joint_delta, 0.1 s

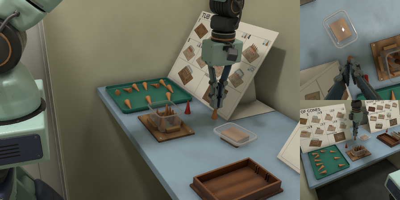R joints 4 43 18 89 -16 50 -74, 576 79 80, 0 0 -100, -100 -6 0, 5. Torso joints 346. Camera 128 -667 476, 28 86 -42, 95 -31 0

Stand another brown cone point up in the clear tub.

R508454520543523521499501
